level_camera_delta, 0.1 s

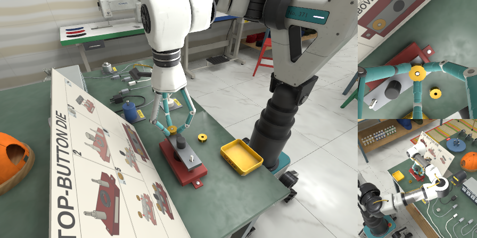R -28 363 378, 1 100 0, 65 0 76, 23, tips 0 -18 198, 16 9 199, -16 9 199. Base. Camera 444, -1 65 76, 100 2 0

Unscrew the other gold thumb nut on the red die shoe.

R501499500500427501485t500512496i483489493m517491493
